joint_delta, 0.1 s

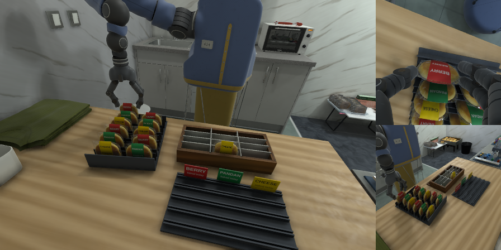R joints 128 54 -131 133 -69 10 49, 562 -318 108, 0 0 -100, -41 91 0, 73, tips 0 -48 177, 15 44 177, -15 50 178. Torso joints 603. Base. Camera 1167 160 503, -79 -23 -57, -31 95 5

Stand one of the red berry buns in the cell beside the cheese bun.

R530496517501481541506484t500505499i500499500m500492500 B500500500
